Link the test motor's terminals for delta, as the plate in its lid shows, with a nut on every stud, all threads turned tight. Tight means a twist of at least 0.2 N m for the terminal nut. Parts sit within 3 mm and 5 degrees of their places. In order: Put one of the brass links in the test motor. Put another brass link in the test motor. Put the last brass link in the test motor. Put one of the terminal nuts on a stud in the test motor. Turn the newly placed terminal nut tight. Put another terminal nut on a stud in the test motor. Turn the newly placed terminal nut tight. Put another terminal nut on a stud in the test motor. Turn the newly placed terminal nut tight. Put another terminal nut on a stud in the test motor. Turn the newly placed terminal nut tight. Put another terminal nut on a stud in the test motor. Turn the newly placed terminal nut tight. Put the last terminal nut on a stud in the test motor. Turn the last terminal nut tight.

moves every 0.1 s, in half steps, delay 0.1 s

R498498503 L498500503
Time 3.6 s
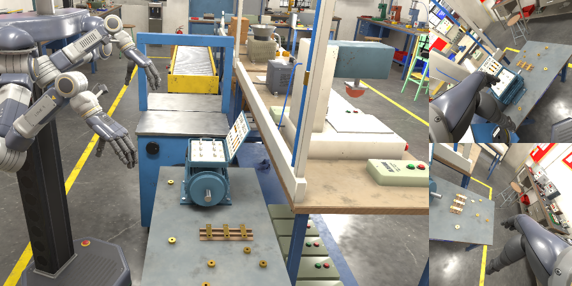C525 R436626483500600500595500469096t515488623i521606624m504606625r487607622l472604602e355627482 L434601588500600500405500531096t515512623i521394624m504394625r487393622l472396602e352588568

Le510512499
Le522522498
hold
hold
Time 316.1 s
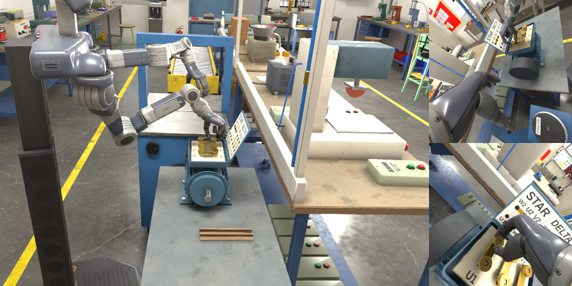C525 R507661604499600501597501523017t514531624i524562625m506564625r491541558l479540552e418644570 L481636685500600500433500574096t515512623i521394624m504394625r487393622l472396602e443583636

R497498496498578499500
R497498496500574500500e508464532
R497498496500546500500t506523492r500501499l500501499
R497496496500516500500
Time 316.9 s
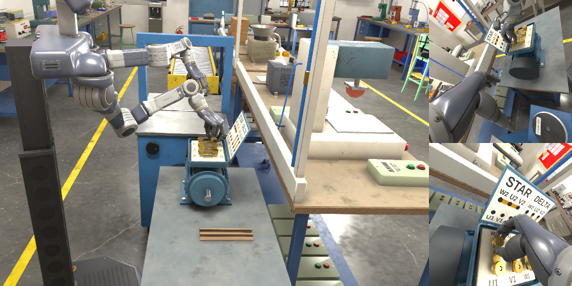C525 R507661605500600501594500466016t512532624i525561625m506565625r490543556l478542551e417637576 L481636685500600500433500574096t515512623i521394624m504394625r487393622l472396602e443583636

R497498496499534502500t510522492
R497498496499538502500
R497496496500536500500
R497498494500522500500
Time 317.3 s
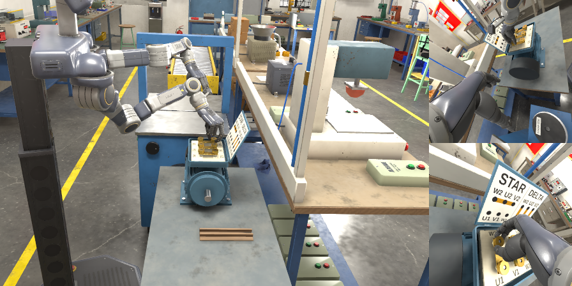C525 R507661605500600500584500446016t512532624i525561625m506565625r490543556l478542551e420634578 L481636685500600500433500574096t515512623i521394624m504394625r487393622l472396602e443583636

R497498494
Rt511522492i496488495
hold
R497498494502506501500
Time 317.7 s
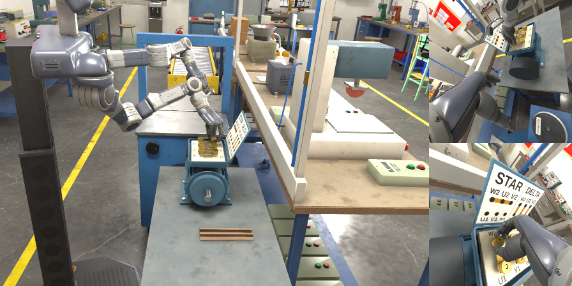C525 R508661605500600500581500441016t513532624i525561625m506565625r490543556l478542551e421633579 L481636685500600500433500574096t515512623i521394624m504394625r487393622l472396602e443583636

R496498495502528501500
R496498495500546500500
R496498495499534502500
R495498493499514502500t512523492
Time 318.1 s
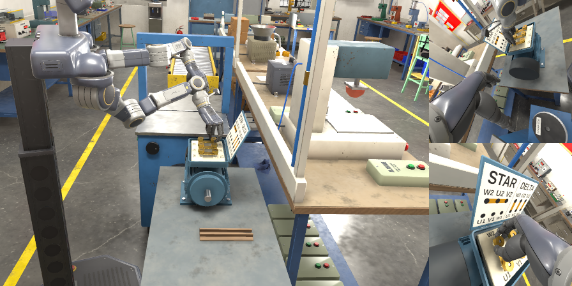C525 R508661605501600500568500426017t513531624i524561625m506565625r490543556l478542551e424629581 L481636685500600500433500574096t515512623i521394624m504394625r487393622l472396602e443583636

hold
hold
Rt507512497i498494498m500492497
Rt499500500i500499500m500499500
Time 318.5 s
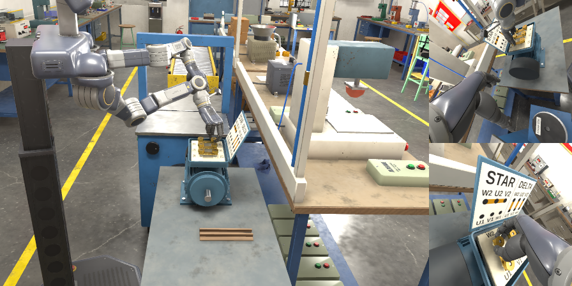C525 R508661605501600500566500425016t516532624i524561625m506565625r490543556l478542551e425628581 L481637685500600500433500574096t515512623i521394624m504394625r487393622l472396602e443583635

R492498493t492496500i500502500m500502500
Rt493496500i500504500m500503500
Rt496496500i500504500m500504500
Rt499494500i500505500m500505500r500499502l500499501
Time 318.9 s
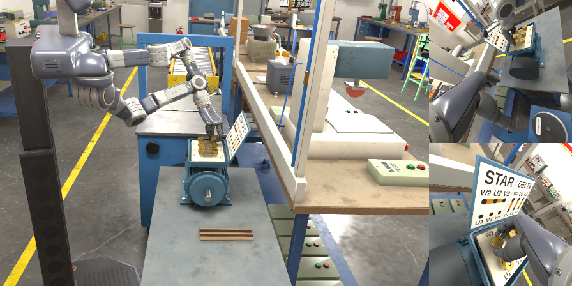C525 R507661604500600500565500424023t513528624i525565625m506568625r490543556l478542551e425628582 L481636685500600500433500574096t515512623i521394624m504394625r487393622l472396602e443583635

Rt501495500i499505500m500502500r500497503l501498505
Rt502497500r500498506l500499503
Rr500499504l501498506
hold
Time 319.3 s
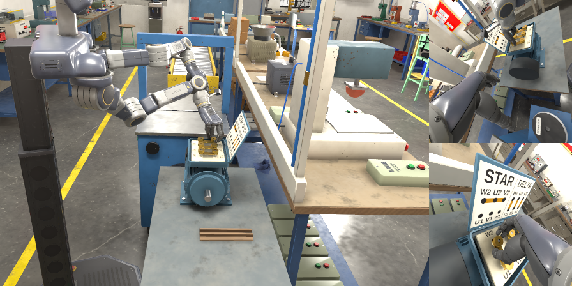C525 R507661604500600500565500424032t514523624i524570625m506571626r490540560l478541554e425628581 L481636685500600500433500574096t515512623i521394624m504394625r487393622l472396602e443583636

Rr500500502
Rr500500502l500500502
R497486496r500500502
R499466497r500500502
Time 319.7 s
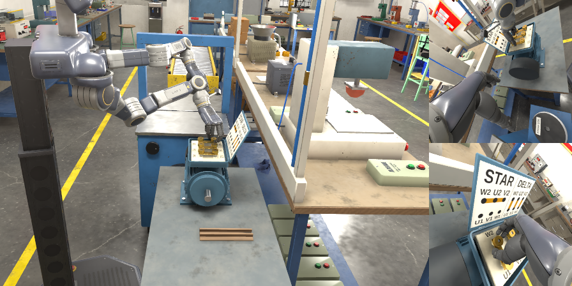C525 R507661604500600500565500424032t515523624i524571625m506571626r490540563l479539559e425628581 L481636685500600500433500574096t515512623i521394624m504394625r487393622l472396602e443583636

R495444488t500492500i500508500m500508500r500500502e499478513
R489426471t500489500i500511500m500511500r500500502
R480418454
R475416442e486490508
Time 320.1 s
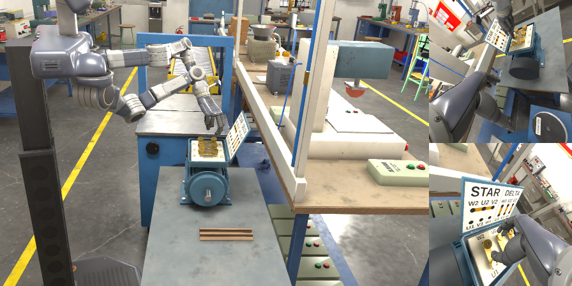C525 R506648601500600500565500424049t514515624i524579625m506579626r490540565l478539559e424625584 L481636685500600500433500574096t515512623i521394624m504394625r487393622l472396602e443583636

R474424440e478478515
R477434446e473466519
R483454461e480468516
R492480482e491482509
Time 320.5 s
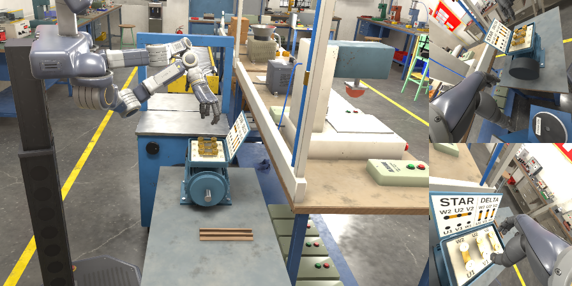C525 R501632589500600501565501424054t514512624i524581625m506582626r490540566l478539559e419621586 L481636685500600500433500574096t515512623i521394624m504394625r487393622l472396602e443583636

hold
hold
hold
hold
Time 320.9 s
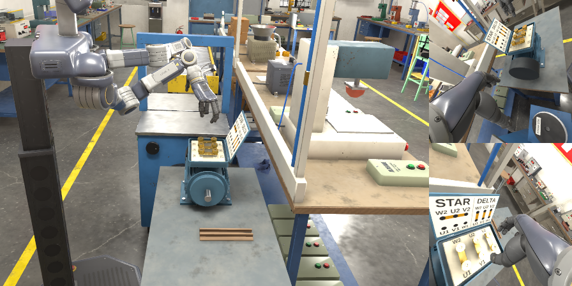C525 R500631588500600500565500424054t514512624i524581625m506582626r490540566l478539559e417619588 L481636685500600500433500574096t515512623i521394624m504394625r487393622l472396602e443583636

hold
R498500495
R500500496
hold
R499498497
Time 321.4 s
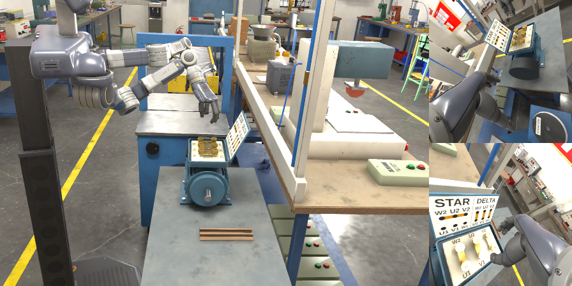C525 R500631588500600500565500424054t514512624i524581625m506582626r490540566l478539559e417619587 L481636685500600500433500574096t515512623i521394624m504394625r487393622l472396602e443583636

hold
hold
hold
hold
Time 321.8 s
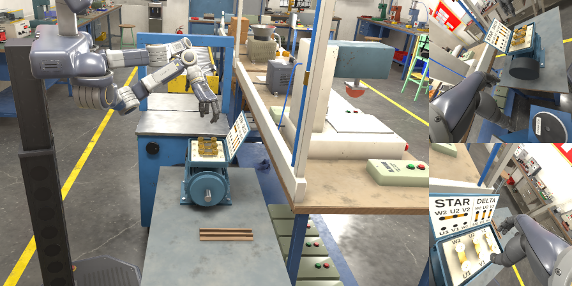C525 R500631588500600500565500424054t514512624i524581625m506582626r490540566l478539559e418619587 L481636685500600500433500574096t515512623i521394624m504394625r487393622l472396602e443583636

hold
hold
hold
hold
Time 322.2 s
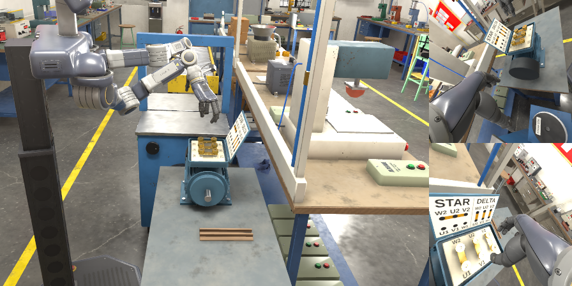C525 R500631588500600500565500424054t514512624i524581625m506582626r490540566l478539559e418619587 L481636685500600500433500574096t515512623i521394624m504394625r487393622l472396602e443583636

done
